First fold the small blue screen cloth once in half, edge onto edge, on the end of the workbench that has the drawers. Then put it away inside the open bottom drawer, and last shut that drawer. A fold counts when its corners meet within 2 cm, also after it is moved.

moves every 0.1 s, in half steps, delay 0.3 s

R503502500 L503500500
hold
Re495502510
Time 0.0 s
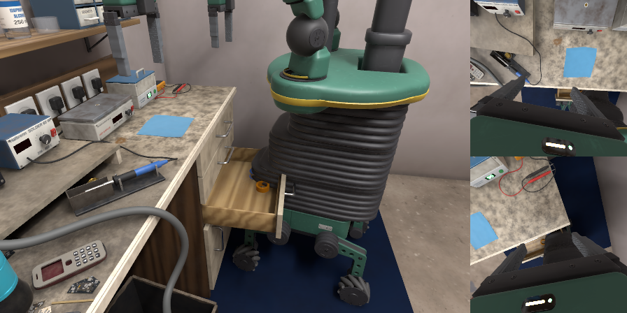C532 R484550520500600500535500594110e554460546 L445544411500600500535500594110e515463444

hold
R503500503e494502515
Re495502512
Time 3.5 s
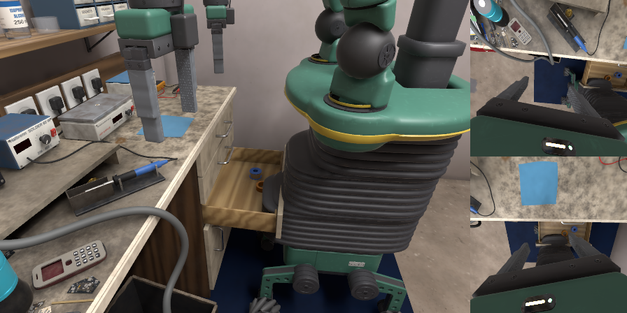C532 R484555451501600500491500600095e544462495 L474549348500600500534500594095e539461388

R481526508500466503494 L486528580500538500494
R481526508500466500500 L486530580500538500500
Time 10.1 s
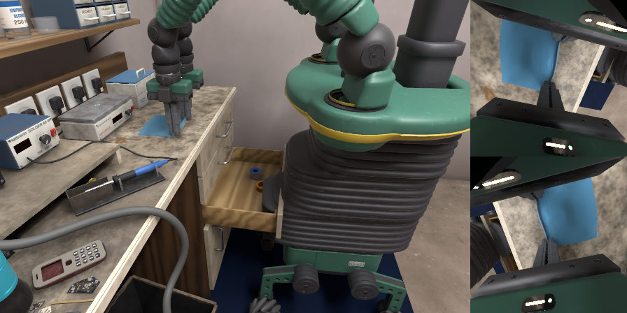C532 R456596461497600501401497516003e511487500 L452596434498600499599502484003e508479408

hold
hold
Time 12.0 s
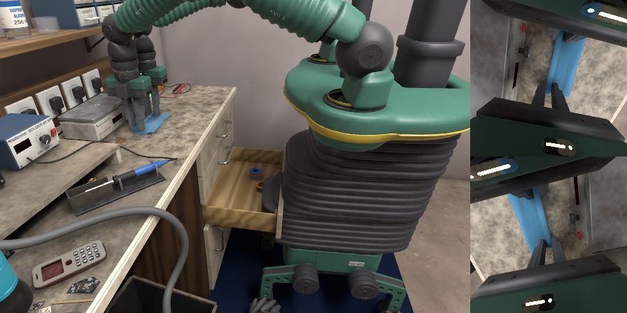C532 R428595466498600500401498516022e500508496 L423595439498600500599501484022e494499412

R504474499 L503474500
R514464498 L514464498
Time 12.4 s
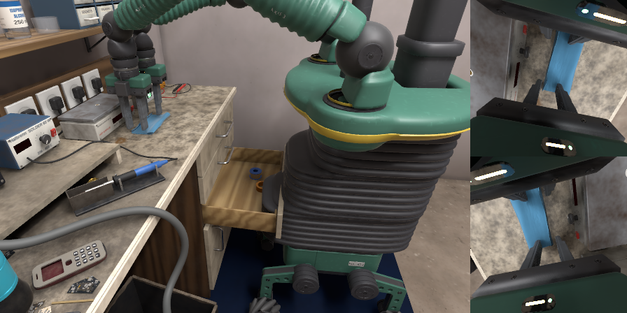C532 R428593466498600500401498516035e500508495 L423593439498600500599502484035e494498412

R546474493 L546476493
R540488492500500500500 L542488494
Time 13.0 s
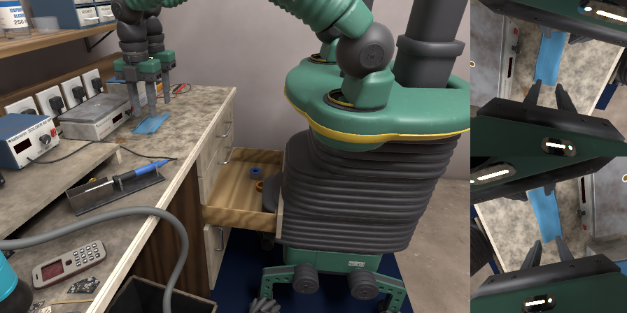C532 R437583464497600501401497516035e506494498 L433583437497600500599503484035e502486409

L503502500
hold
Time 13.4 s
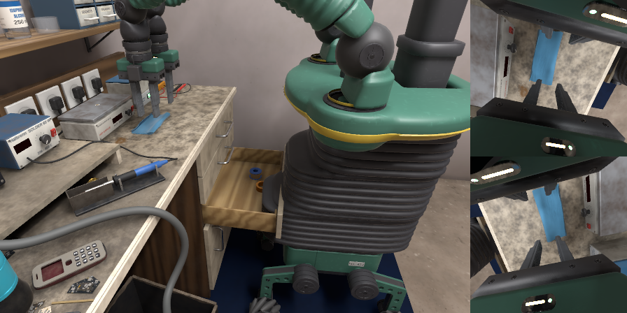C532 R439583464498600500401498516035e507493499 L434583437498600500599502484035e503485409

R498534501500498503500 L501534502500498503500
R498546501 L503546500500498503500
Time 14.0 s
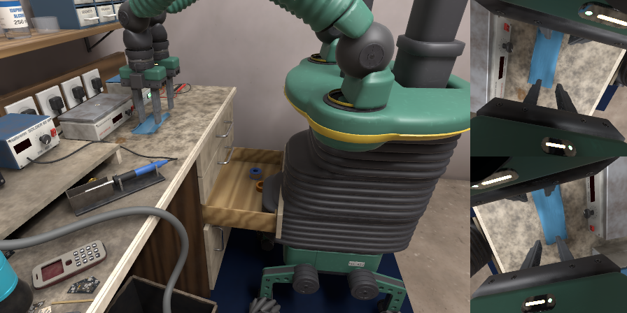C532 R439589464497600500401497515035e506495499 L435589437497600500599503485035e502486410

R501512502 L503516500
L503514500
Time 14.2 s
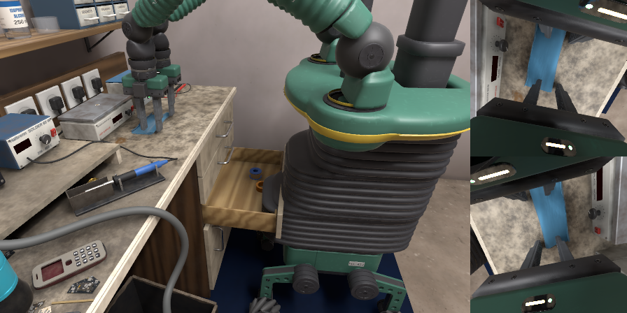C532 R438594465496600501401496514035e505497499 L435595437496600500599504486035e500488410

R501510502 L503512500
L503510500500500500500
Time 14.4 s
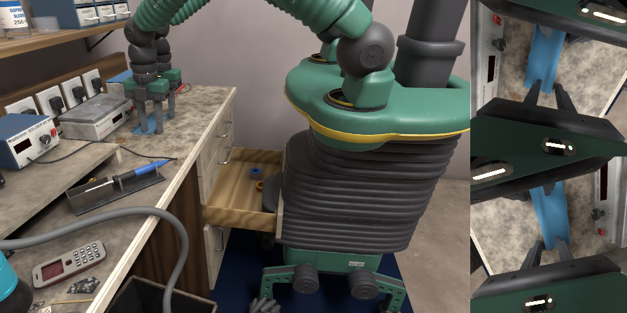C532 R438596464495600501401495513034e505497499 L435596437495600500599505487035e500488410

hold
hold
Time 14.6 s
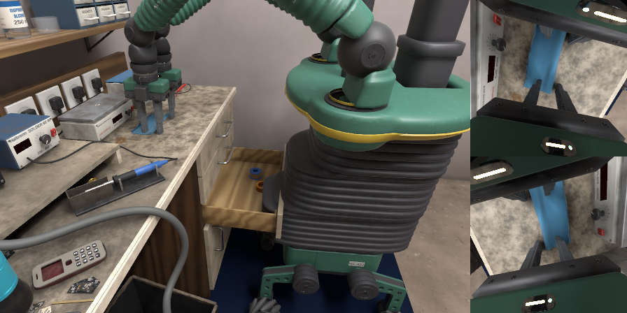C532 R438596464495600501401495513035e504498499 L435596437495600500599505487035e500488410

R500508500500500500494 L500510500500500500493
R497508503 L498508501
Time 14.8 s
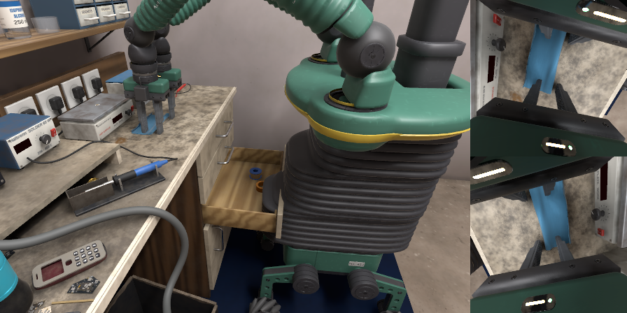C532 R438596464495600501401495513035e505498499 L435596437495600501599505487035e500488410

R494506502500500500488 L493508501500500500493
R493506504 L493508501
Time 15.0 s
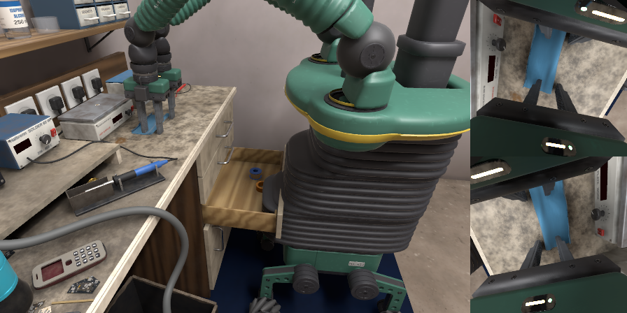C532 R438596464495600501401495513035e505498499 L435596437494600501599506487035e500488410

R494506502500500500492 L496508501500500500493
R494508502 L493506501
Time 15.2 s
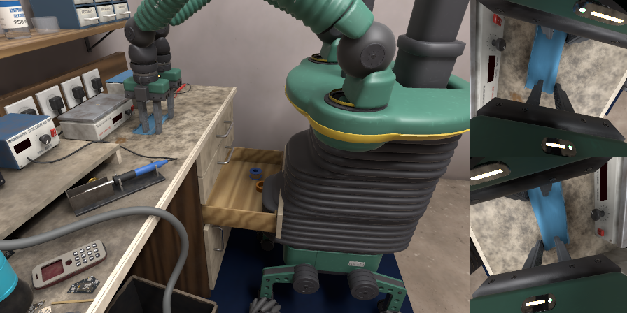C532 R438596464495600501401495513029e504498499 L435596437494600501599506487028e500488410

R496508501500500500497 L496506501499500498496
R494506502 L496508501
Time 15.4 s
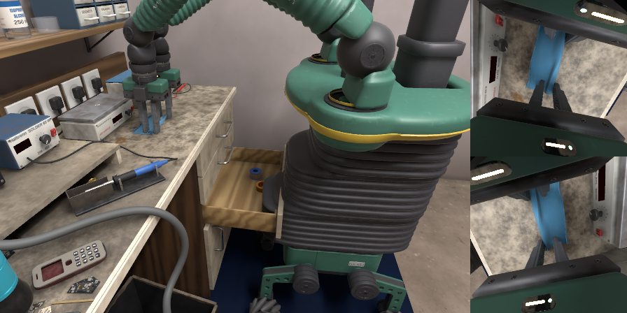C532 R437596465495600501401495513022e504498498 L434596437494600501599506487022e500489410

R497506503500500500497 L496508501502500499496
R495508504 L494508500
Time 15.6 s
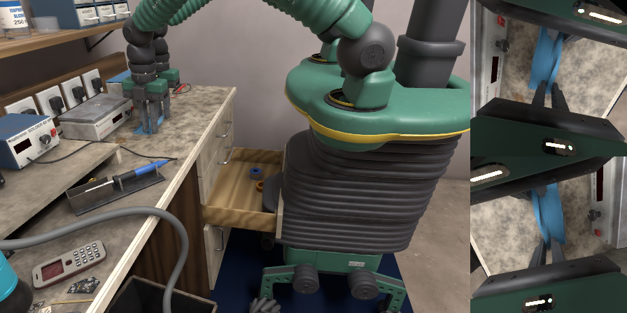C532 R436596465494600501401494513014e504499498 L433596437494600501599506487015e499489410

R495508504499500498497 L494506500500500500496
R494506502
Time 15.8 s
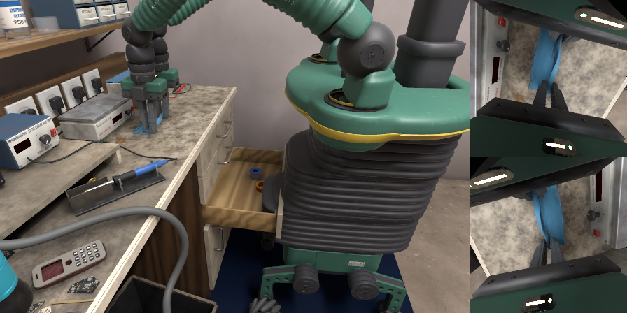C532 R436596465494600501401494513011e504499498 L433596438494600500599506487012e499490410

L497508500
R497508503 L496508498
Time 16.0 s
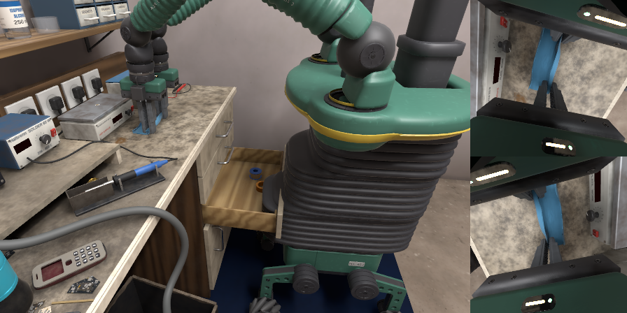C532 R436596465494600501401494513007e504499498 L432596438495600501599505487010e499490410

L497506500
hold
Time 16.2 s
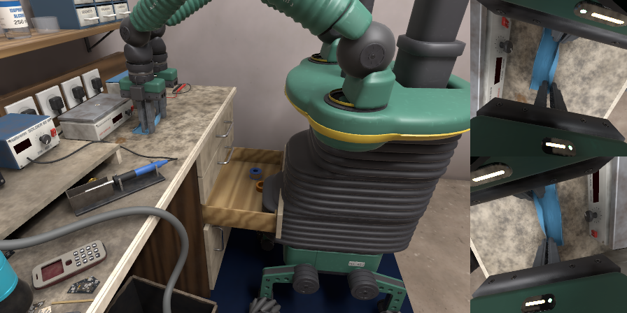C532 R435596465495600500401495513003e503500498 L432596438494600501599506487009e499490410

hold
hold
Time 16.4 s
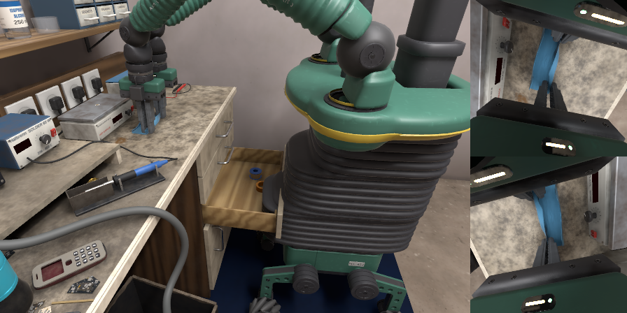C532 R435596465495600500401495513003e503500498 L431596438494600501599506487009e498491410

R500492503 L499492498
R500474503 L499476498
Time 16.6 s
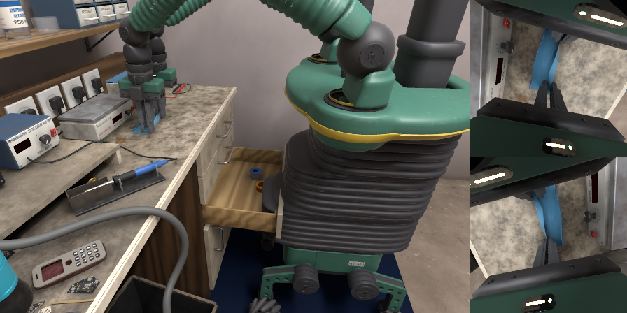C532 R434596465495600500401495513003e503500498 L431596438494600501599506487009e498491410

R501452502 L502452499
R503434500 L504432499
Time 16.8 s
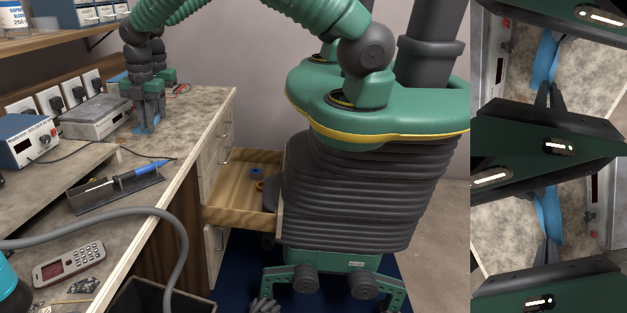C532 R434596465495600500401495513003e503500498 L431596438494600501599506487009e498491410

R504426502 L504428499
R504432502 L503434500
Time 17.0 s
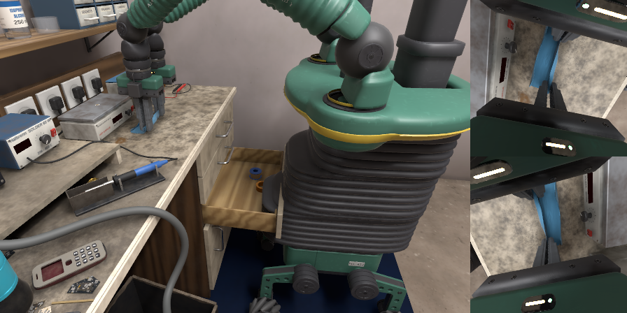C532 R434592465495600500401495513003e504499498 L431592438495600501599505487009e499490410

R501450502 L501450502
R501466502 L501466502
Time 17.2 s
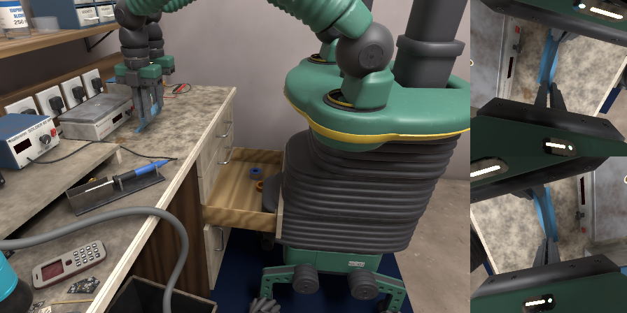C532 R434584465495600500401495513003e505496498 L431584438494600501599506487009e501487410

R503482500 L501484502
hold
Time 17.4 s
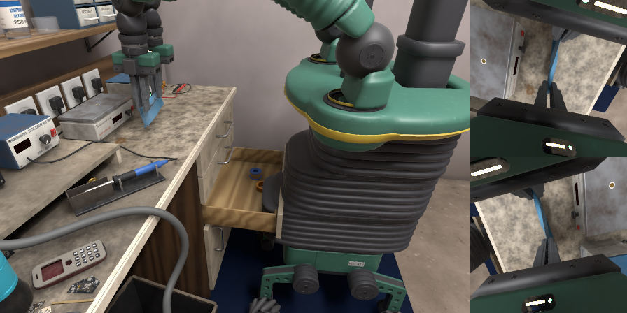C532 R434577465495600500401495513003e507493498 L431577438494600501599506487009e503484409

hold
L502502499
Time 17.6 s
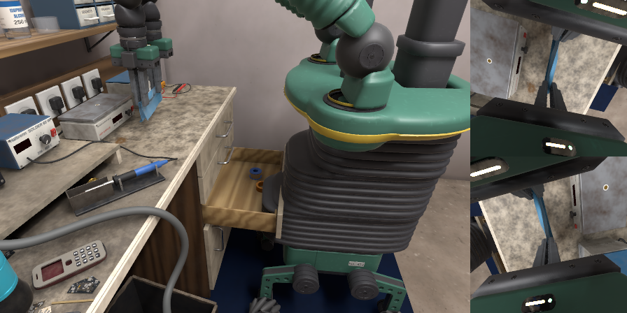C532 R434574465495600500401495513003e508492498 L431574438494600501599506487009e504483409

hold
hold
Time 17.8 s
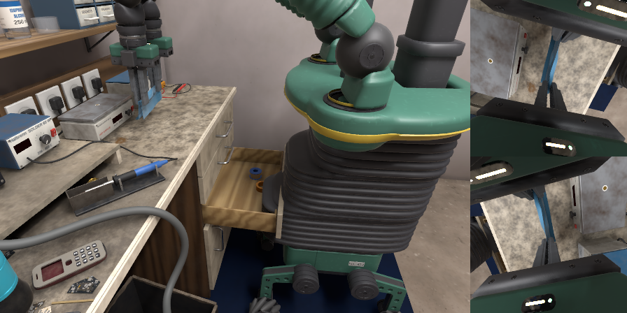C532 R434574465495600500401495513003e508492498 L431574438495600501599505487009e504483409

hold
hold
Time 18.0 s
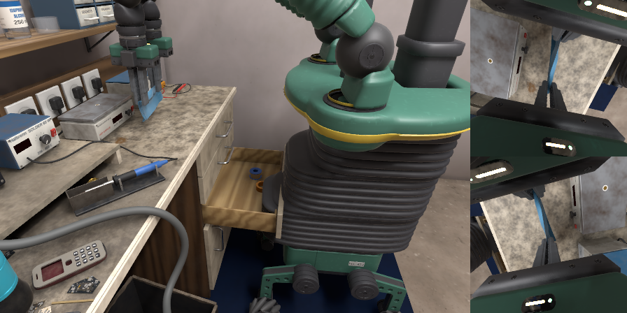C532 R434574465495600500401495513003e508492498 L431574438495600501599505487009e504483409

hold
B494499499
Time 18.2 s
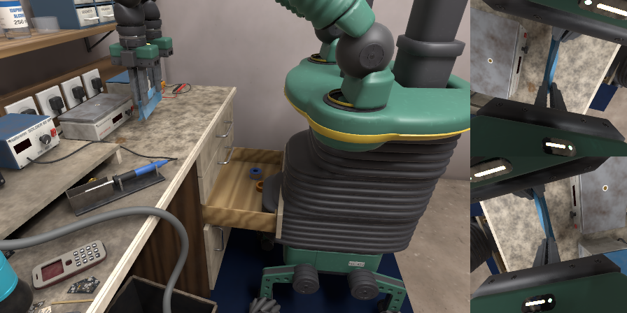C532 R434574465495600500401495513003e508492498 L431574438495600501599505487009e504483409

B481495496
R506498500501500502500 B468491492
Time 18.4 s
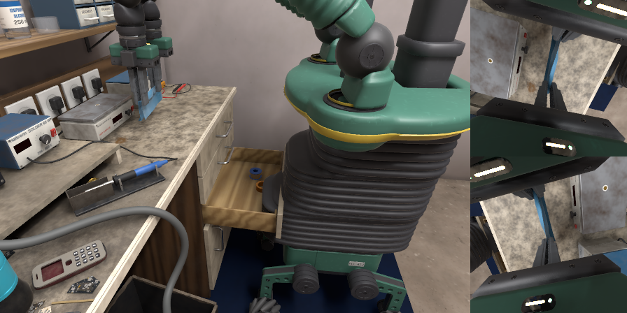C532 R434574465495600500401495513003e508492498 L431574438495600501599505487009e504483409

B457488490
B449486488
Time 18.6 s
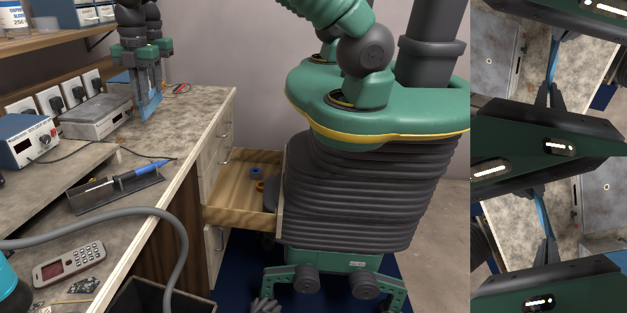C532 R435575465496600500401496514003e509492498 L432575438495600501599505487009e505483409

B445484487
B445484487
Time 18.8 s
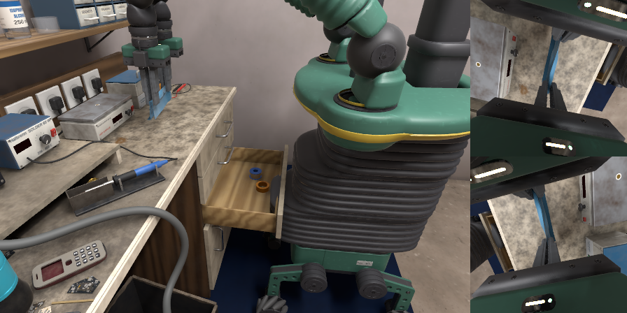C532 R444574468495600501401495515003e516492500 L440574441495600501599505485009e512483411

R501502502 B448486488
B456489489
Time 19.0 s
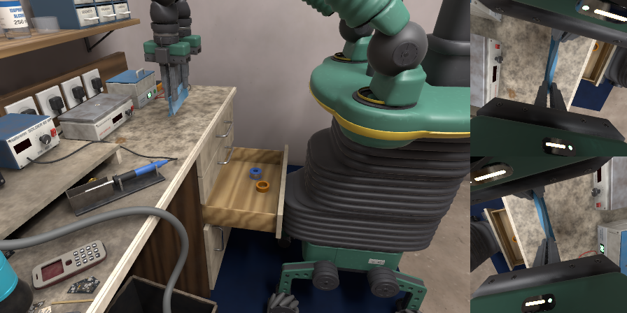C532 R457574474495600501402495517003e529492503 L453574446495600501598505483009e523483415

L499502498 B467492492
B481495495
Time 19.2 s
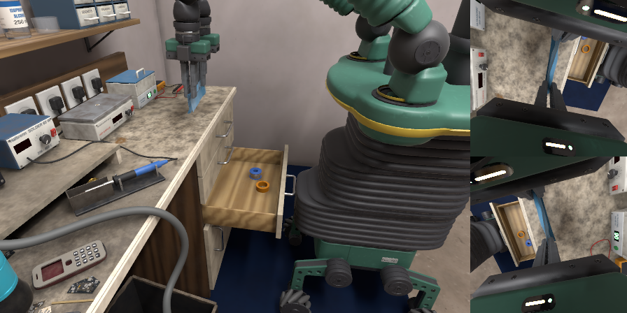C532 R471574479495600501402495519003e543492506 L466574451495600501598505481009e535483418

hold
hold
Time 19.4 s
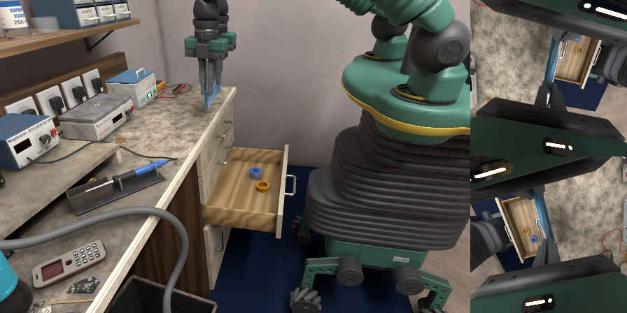C532 R482573482494600501402494520003e554493508 L477573455494600501598506480009e544483421

hold
hold
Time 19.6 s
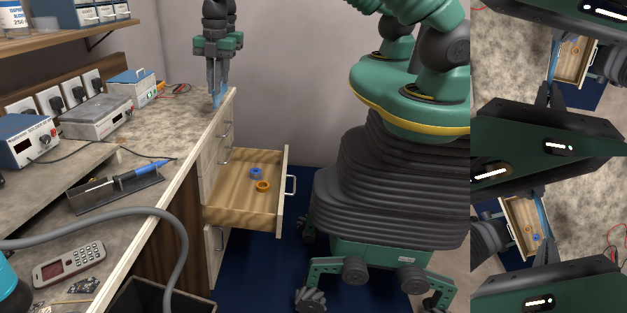C532 R485573483494600501402494521003e559493509 L480573456494600501598506479009e549483422

hold
hold
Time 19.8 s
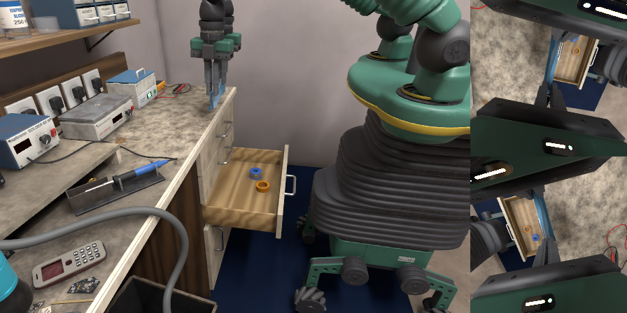C532 R483574483495600501402495521003e559493509 L478575456495600501598505479009e548484422

hold
hold
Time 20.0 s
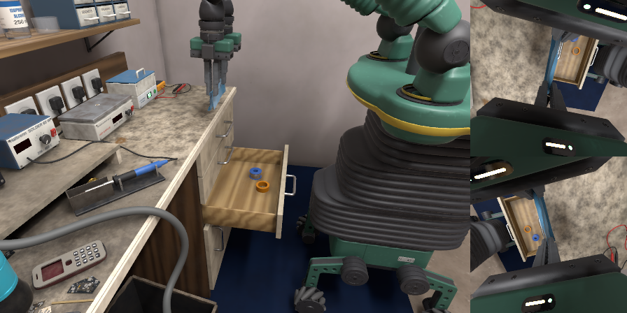C532 R484574482495600501402494521003e559493509 L478574455495600501598506479009e548484422

hold
hold
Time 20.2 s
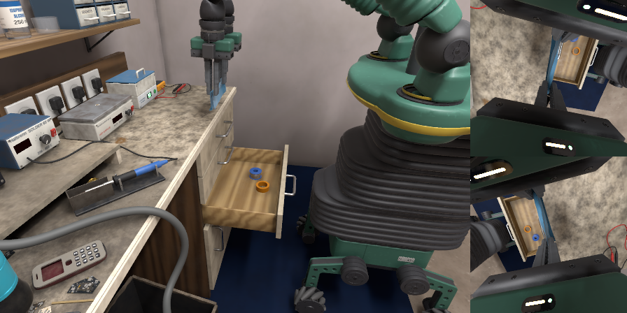C532 R484574483495600501402494521003e559493509 L479574456495600501598506479009e549483422

hold
hold
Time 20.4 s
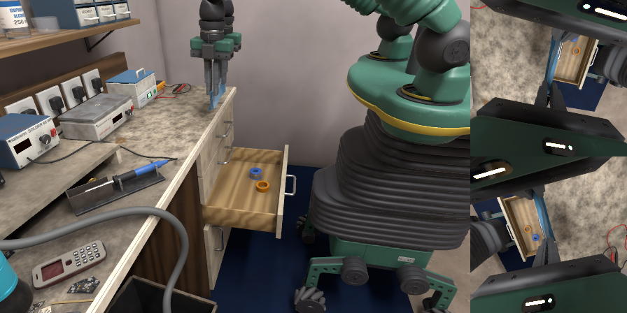C532 R484574483495600501402495521003e559493509 L478574456495600501598506479009e549484422

hold
hold
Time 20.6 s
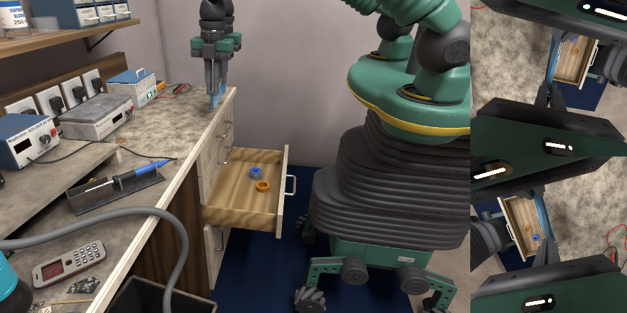C532 R484574483495600501402494521003e559493509 L479574456495600501598506479009e549483422

hold
Le509496516
Le513494531
Le516494534
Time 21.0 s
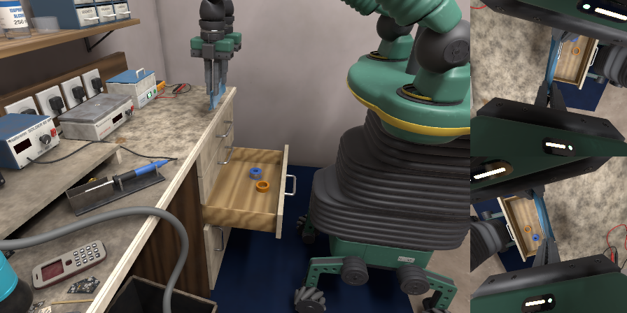C532 R484574483495600501402494521003e559493509 L479574456495600501598506479009e549483422

Le513496534
Le513498534
